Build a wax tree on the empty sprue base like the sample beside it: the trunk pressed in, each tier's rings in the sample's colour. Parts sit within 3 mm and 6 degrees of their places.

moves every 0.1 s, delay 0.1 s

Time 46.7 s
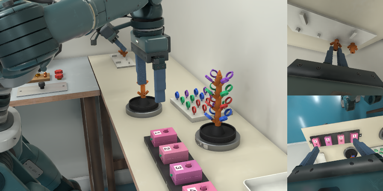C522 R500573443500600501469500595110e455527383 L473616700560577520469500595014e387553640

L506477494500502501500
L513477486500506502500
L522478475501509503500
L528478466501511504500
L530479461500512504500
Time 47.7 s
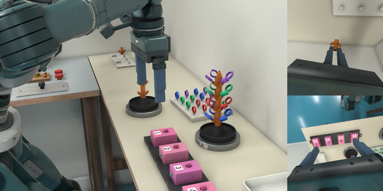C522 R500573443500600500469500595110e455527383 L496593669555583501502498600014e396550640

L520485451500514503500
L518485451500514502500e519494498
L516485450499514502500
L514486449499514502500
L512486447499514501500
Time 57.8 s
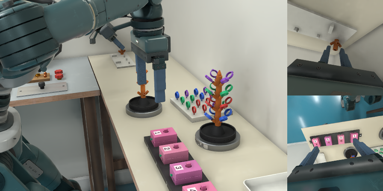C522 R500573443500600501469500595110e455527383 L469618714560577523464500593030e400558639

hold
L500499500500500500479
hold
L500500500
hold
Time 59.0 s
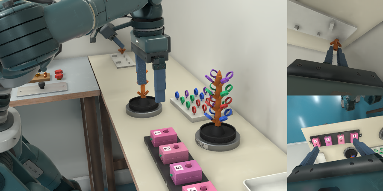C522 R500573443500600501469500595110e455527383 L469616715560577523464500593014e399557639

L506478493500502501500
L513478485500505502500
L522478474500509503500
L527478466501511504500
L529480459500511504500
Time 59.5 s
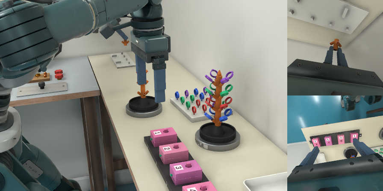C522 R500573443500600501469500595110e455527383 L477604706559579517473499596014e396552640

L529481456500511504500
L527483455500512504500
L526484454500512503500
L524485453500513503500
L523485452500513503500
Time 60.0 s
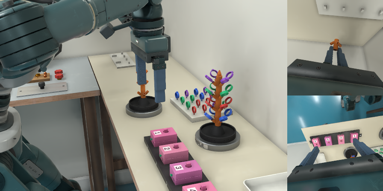C522 R500573443500600500469500595110e455527383 L493594683556583505495497600014e398548640

L521485451499513503500
L519485450499513502500
L517486449499513502500
L515486448499513502500
L513487448499513502500
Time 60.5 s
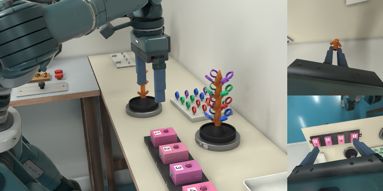C522 R500573443500600500469500595110e455527383 L504586655551586491520498598014e404547640

L512487448499513501500e512493498
L510487447499513501500e511493497
L507488446499513501500
L505488446498514500500
L504488446498514500500
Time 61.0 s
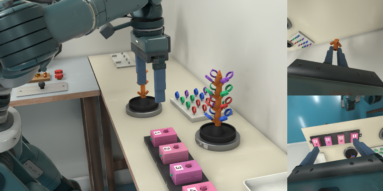C522 R500573443500600501469500595110e455527383 L510579626546586478543500590014e411544638

L502489445499513500500
L500489445499513500500
L497489446498513499500
L495489446497513499500
L494490446497513499500
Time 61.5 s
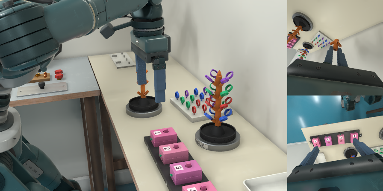C522 R500573443500600501469500595110e455527383 L511573596539585465564502577014e419543636

L492490446498513499500
L490490446498513498500
L487491446497513498500
L485492447497513498500e514495492
L483493448497512498500e515495491
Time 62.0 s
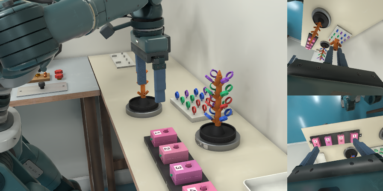C522 R500573443500600501469500595110e455527383 L507567566532582452581503558014e428543632

L482494451497511497500
L482496455497511497500
L483498462497510498500
L486499470497508498500
L490501480498506499500
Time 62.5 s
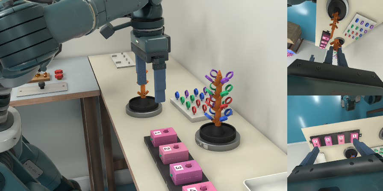C522 R500573443500600501469500595110e455527383 L498565542525578443591501541014e435542627

L493503488499504499500
L497502495
L499501499
hold
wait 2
L500504500
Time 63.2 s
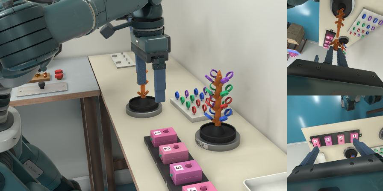C522 R500573443500600501469500595110e455527383 L496565537523577440593500536014e437543626

L500508500499501499500
L500510500
L500511500
L500515500
L500518500
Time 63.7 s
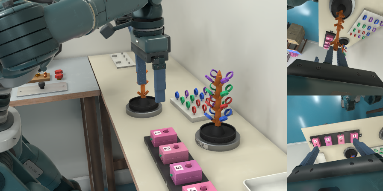C522 R500573443500600501469500595110e455527383 L495570537523576440593499536014e436545627

L500520500
L500520500
L500516500
L500511500
hold
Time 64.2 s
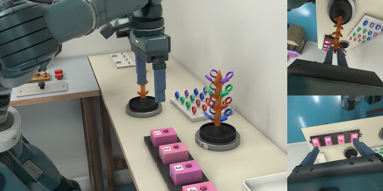C522 R500573443500600501469500595110e455527383 L496580537524576440593499536014e435550627

hold
hold
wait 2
L500502500501500500516
hold
L500500500500500500500
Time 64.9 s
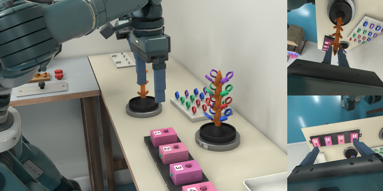C522 R500573443500600501469500595110e455527383 L495581537524576440593499536024e435550627

L500499500
L500497502
L498492506
L496485512
L494477518
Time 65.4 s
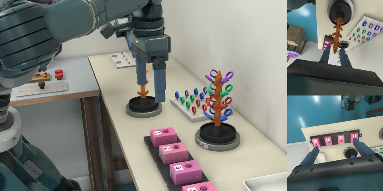C522 R500573443500600501469500595110e455527383 L495579539524576440593499536030e434550628

L497478519501500500490
L504487516502501501500
L516500514504501502500
L529512514506502502500
L536523512507502502500
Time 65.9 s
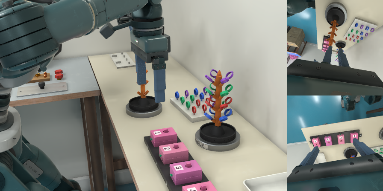C522 R500573443500600501469500595110e455527383 L498573548522579443594499535020e432546630

L538531509507502502500
L537537506507501502500
L533542502506501502500
L528544499505501501500
L523544497504501501500
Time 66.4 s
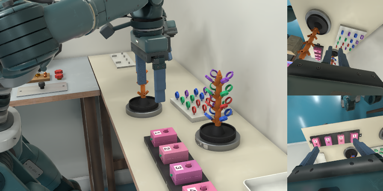C522 R500573443500600500469500595110e455527383 L517592552516586452595500531020e445550620

L516542496503500501500
L510536495502500500500
L506528495
L503520496
L501512497
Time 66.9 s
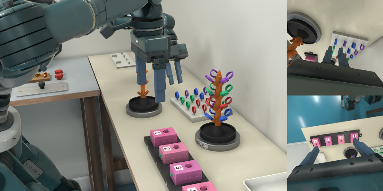C522 R500573443500600501469500595110e455527383 L524611550514588455595500530020e451558612

hold
hold
hold
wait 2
L501509498500499500500
L501517497
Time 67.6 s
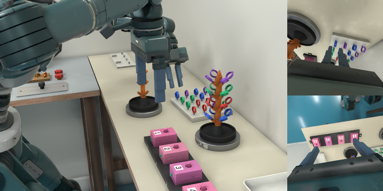C522 R500573443500600501469500595110e455527383 L524613550514588455595500530020e451560611

L501519496500499500500
L501515497
L500510497
L500506498
hold
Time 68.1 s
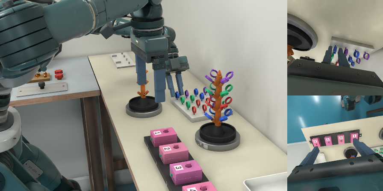C522 R500573443500600501469500595110e455527383 L524621548515588455595500531020e451564609

hold
L500500500500500500486
hold
hold
hold
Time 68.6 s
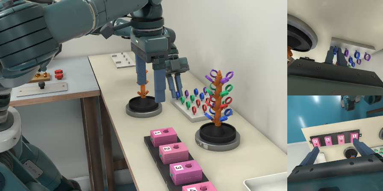C522 R500573443500600501469500595110e455527383 L524622548515588455595500531008e451564609

L500499500
L500496500500500500497
L500491500
L500484500
L500479500500500501500
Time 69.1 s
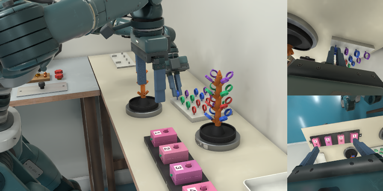C522 R500573443500600501469500595110e455527383 L524620548515588455595500531008e451563609

L497477499499500504500
L494479497497501508500
L492484496496501512500
L489487495495501515500
L487490494494502516500
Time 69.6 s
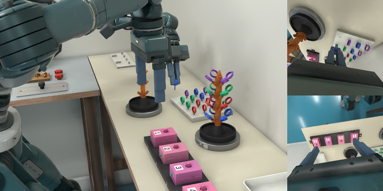C522 R500573443500600501469500595110e455527383 L522609547505587452595512531008e453558608

L486492493494502516500
L486495494495502517500
L486496494496502518500
L486496494496502518500
L486497495496502517500
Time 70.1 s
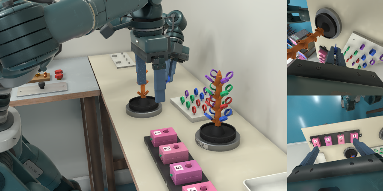C522 R500573443500600501469500595110e455527383 L515605543476579443587544524008e458559601

L487499495497502516500
L488500495498503515500
L490500496498502512500
L492500498499502509500
L494501499499501507500
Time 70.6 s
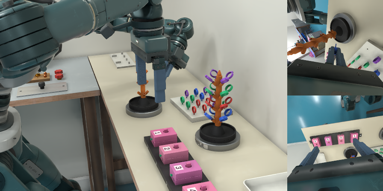C522 R500573443500600501469500595110e455527383 L508604540453564440571568517008e462561593

L496502499499501505500
L497502499
hold
L500500500
hold
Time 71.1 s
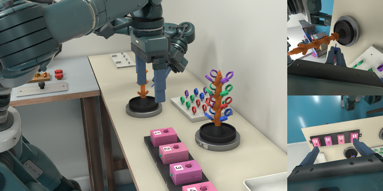C522 R500573443500600501469500595110e455527383 L506604540447560440566573515008e462562590

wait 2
L498502500
L495505500500499500500
L495506500
L496504499
L498502499
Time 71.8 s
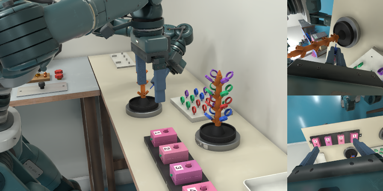C522 R500573443500600501469500595110e455527383 L504606540448560439566573516008e461563592

L499501500
hold
hold
hold
L499502500
L497503500500500501500
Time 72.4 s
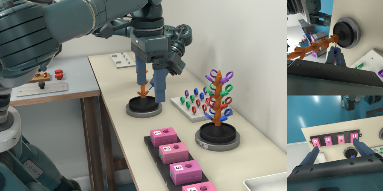C522 R500573443500600501469500595110e455527383 L504607539448560439566573516008e461564593

L496504499
L496504499
L496504499
L496504500
L497503500
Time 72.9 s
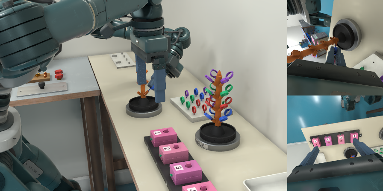C522 R500573443500600501469500595110e455527383 L502609539448559439565574516008e460565594

L498502500
hold
hold
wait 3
L499501499501501500510
hold
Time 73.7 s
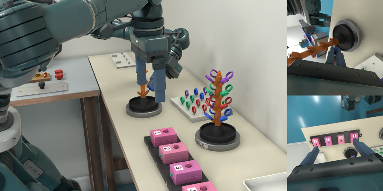C522 R500573443500600501469500595110e455527383 L501609539448559439565574516008e459566595

L500501500500500500500
hold
L502498500
L504496500
L508491501
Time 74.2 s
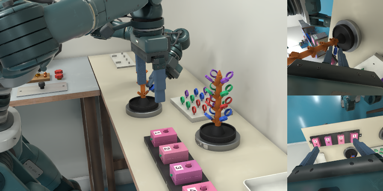C522 R500573443500600501469500595110e455527383 L501609539447560439565574516018e459566594

L513486503
L516485500500500498503
L515490492500499495500
L517494483500498490500
L521497476501497486500
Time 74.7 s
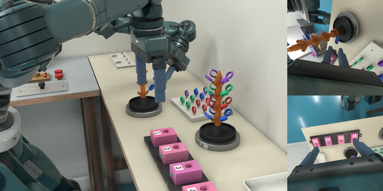C522 R500573443500600501469500595110e455527383 L509603537451562439569570517021e463561589

L525498474501497483500
L528500478501496482500
L529502484501496482500
L530503490502497482500
L531504496503497481500
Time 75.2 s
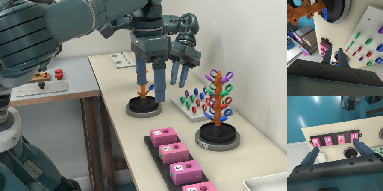C522 R500573443500600500469500595110e455527383 L524603526477576439586545523021e465558585

L533506501504497481500
L533508507504498482500
L532510512504498484500
L529512514503498485500
L525514513503498488500
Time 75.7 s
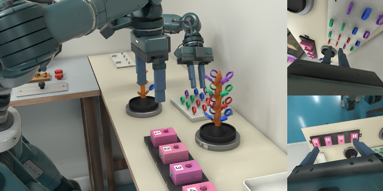C522 R500573443500600501469500595110e455527383 L541608530506583445595512529021e466556582

L518515510503498491500
L510513505502499495500
L504509502
L502504500500500499500
hold
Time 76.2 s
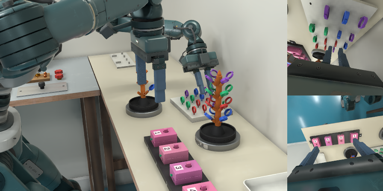C522 R500573443500600501469500595110e455527383 L548614534516584448595501531021e466558580

hold
hold
hold
L500507498
L501515496499500499500
L501517495
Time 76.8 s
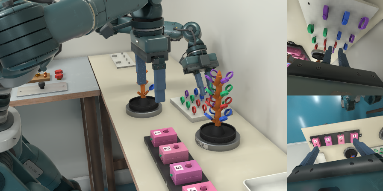C522 R500573443500600501469500595110e455527383 L548616533517584448595500531021e466559579

L501514496
L501509497
L501506498
hold
L500501500
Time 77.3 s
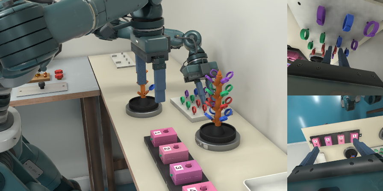C522 R500573443500600501469500595110e455527383 L548622531517583448595500531021e467562575

hold
L500500501500500500479
hold
hold
hold
L500500500
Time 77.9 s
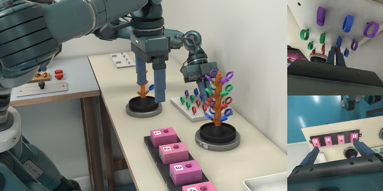C522 R500573443500600501469500595110e455527383 L548622531517583447595500531006e466562575

hold
L500498500
L500494500
L500488500
L500481500
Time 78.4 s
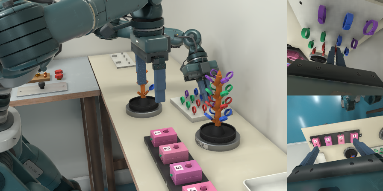C522 R500573443500600501469500595110e455527383 L548620531517583448595500531006e466562576

L497473498500500502500
L493466494499500504500
L485464490497500507500
L476465485495501511500
L470471485494502514500
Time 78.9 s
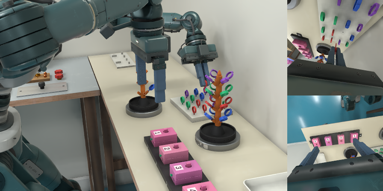C522 R500573443500600501469500595110e455527383 L544603528511583445595508531006e467555581

L467478488494502516500
L468484493495502517500
L469489498495502517500
L470493504496502516500
L471495510496502516500
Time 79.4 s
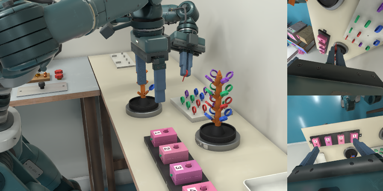C522 R500573443500600501469499595110e455527383 L527593524486576437589538526006e466553586

L472497515496503517500
L473500520497503517500
L476502523498503516500
L479503525498502514500
L482505523498502512500
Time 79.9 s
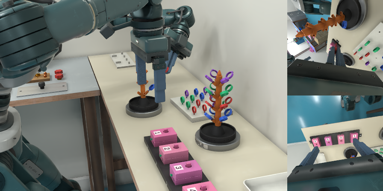C522 R500573443500600501469500595110e455527383 L512593533461564433574564519006e463557593

L485506518499502509500
L489507511500502506500
L490509504500501503500
L492508500
L495505499
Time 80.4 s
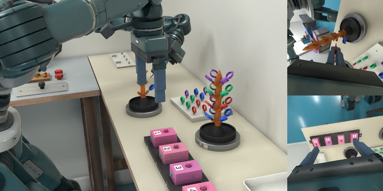C522 R500573443500600501469499595110e455527383 L505597540452557433566574516006e460560597

hold
hold
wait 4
L499501499
L497503498499499500500
L496504499
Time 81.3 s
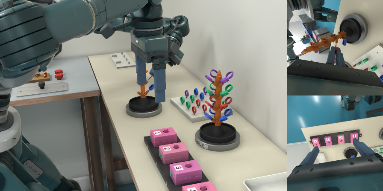C522 R500573443500600501469500595110e455527383 L504598539453557433566573516006e459561598

L496504499
L497504499
L496504499
L497503500
L498503500
